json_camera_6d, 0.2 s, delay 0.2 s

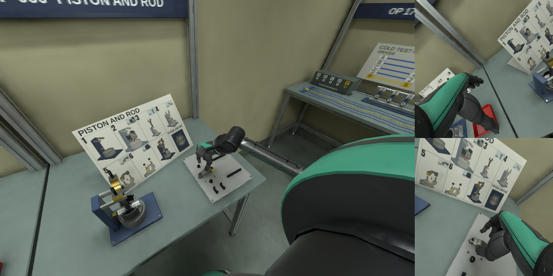R -19 108 622, -14 81 57, -56 -54 63, 20, tips 15 22 125, 15 71 126, 7 43 74, -10 40 66, -21 39 59. L -441 140 238, -2 76 65, 54 55 -63, 96, tips 15 12 123, 21 -106 124, 4 -106 125, -13 -107 122, -28 -104 102. Base. Camera 582, 2 -76 -65
{"right": {"position": [-0.019, 0.108, 0.622], "rotation": [-0.817, 0.232, -0.527, -0.559, -0.541, 0.629], "gripper": 0.020, "thumb": [0.015, 0.022, 0.125], "index": [0.015, 0.071, 0.126], "middle": [0.007, 0.043, 0.074], "ring": [-0.010, 0.040, 0.066], "little": [-0.021, 0.039, 0.059]}, "left": {"position": [-0.441, 0.140, 0.238], "rotation": [0.840, -0.339, 0.425, 0.543, 0.551, -0.634], "gripper": 0.096, "thumb": [0.015, 0.012, 0.123], "index": [0.021, -0.106, 0.124], "middle": [0.004, -0.106, 0.125], "ring": [-0.013, -0.107, 0.122], "little": [-0.028, -0.104, 0.102]}, "base": [0.000, 0.000, 0.000]}

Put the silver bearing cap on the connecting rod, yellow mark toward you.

{"right": {"position": [0.013, 0.110, 0.652], "rotation": [-0.828, 0.348, -0.440, -0.561, -0.537, 0.631], "gripper": 0.020, "thumb": [0.015, 0.022, 0.125], "index": [0.015, 0.071, 0.126], "middle": [0.007, 0.043, 0.074], "ring": [-0.010, 0.040, 0.066], "little": [-0.021, 0.039, 0.059]}, "left": {"position": [-0.441, 0.140, 0.238], "rotation": [0.840, -0.338, 0.425, 0.543, 0.551, -0.634], "gripper": 0.096, "thumb": [0.015, 0.012, 0.123], "index": [0.021, -0.106, 0.124], "middle": [0.004, -0.106, 0.125], "ring": [-0.013, -0.107, 0.122], "little": [-0.028, -0.104, 0.102]}, "base": [0.000, 0.000, 0.000]}
